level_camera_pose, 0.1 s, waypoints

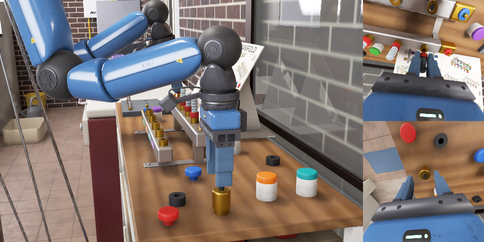R 61 282 713, 0 100 0, -18 0 98, 52. L -17 216 1245, 25 97 5, -18 0 98, 20. Base. Camera 1261, -1 25 97, 100 2 0
R515571428500600500482500598052 L496554561525597505482500598020 B500500500

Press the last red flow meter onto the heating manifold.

R515570428501600500481500598052 L496554561526597505482500598000
